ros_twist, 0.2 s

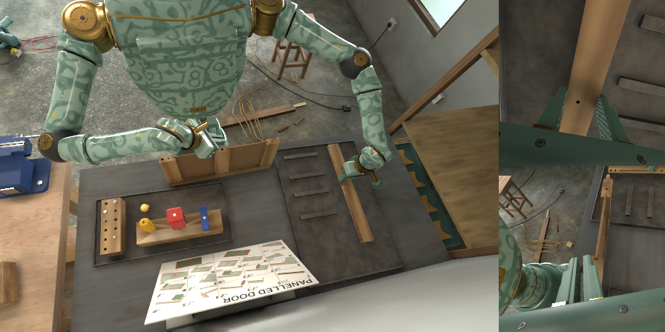R 334 35 251, -22 67 -70, 95 31 0, 6. L 504 501 67, -1 -1 -100, -9 -100 1, 39. Base. Camera 741 -69 961, -38 22 -90, 28 95 11

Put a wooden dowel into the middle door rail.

right_twist: {linear: {x: 0.043, y: 0.018, z: -0.029}, angular: {x: 0.00, y: 0.00, z: 0.00}}
right_gripper: {position: 0.000}
left_twist: {linear: {x: 0.000, y: 0.000, z: 0.000}, angular: {x: 0.00, y: 0.00, z: 0.00}}
left_gripper: {position: 0.029}
cmd_vel: {linear: {x: 0.000, y: 0.000}, angular: {z: 0.00}}
